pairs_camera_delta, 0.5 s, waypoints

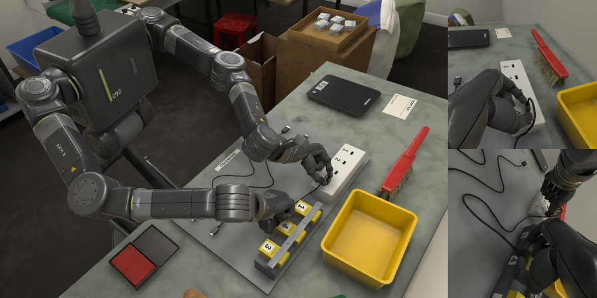R 133 185 842, 35 76 55, 56 -64 52, 2, tips 18 34 106, 18 58 108, 6 43 68, -9 40 60, -21 40 54. L 270 75 906, 57 79 25, -62 60 -50, 8, tips 15 -31 124, 15 -63 125, 6 -43 74, -10 -40 66, -21 -39 60. Base. Camera 790, -8 -70 -71

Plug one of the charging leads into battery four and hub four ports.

R: position x=+4 y=+2 z=-3 rotation rx=+0.0 ry=+0.0 rz=+0.0 grip=-2 thumb thumb_x=+3 thumb_y=+22 thumb_z=-14 index index_x=+4 index_y=-19 index_z=-13 middle middle_x=+0 middle_y=+1 middle_z=-4 ring ring_x=+0 ring_y=+1 ring_z=-2 little little_x=+0 little_y=+2 little_z=-2 | L: position x=+0 y=+0 z=+0 rotation rx=-0.1 ry=+0.0 rz=+0.0 grip=+1 thumb thumb_x=-1 thumb_y=+1 thumb_z=+0 index index_x=+0 index_y=+0 index_z=+0 middle middle_x=+0 middle_y=+0 middle_z=+0 ring ring_x=+0 ring_y=+0 ring_z=-1 little little_x=+0 little_y=+0 little_z=+0
